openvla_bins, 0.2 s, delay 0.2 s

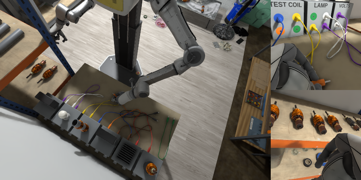R -577 -368 1061, 1 56 83, -89 38 -24, 13, tips 16 30 122, 18 72 124, 7 47 80, -11 44 71. L -141 41 969, -53 -10 84, 67 -66 34, 0, tips 18 -40 122, 19 -62 123, 7 -48 68, -11 -47 60. Base. Camera 1720, 8 -39 -92

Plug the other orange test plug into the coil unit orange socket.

128 128 128 128 128 128 34 128 128 128 128 128 128 128 128 128 128 128 128 133 129 115 128 126 121 0 128 131 130 128 125 130 128 127 127 128 128 127 128 128 128
